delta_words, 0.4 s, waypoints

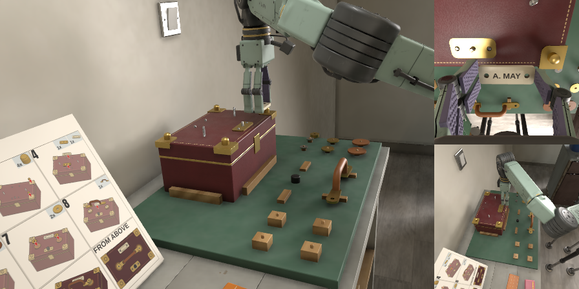R 84 231 918, 1 100 0, 45 -1 89, 73. Camera 1223, -3 34 94, 100 8 0

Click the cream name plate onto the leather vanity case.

R left 104 up 1 away 12 tipleft 1 close 9
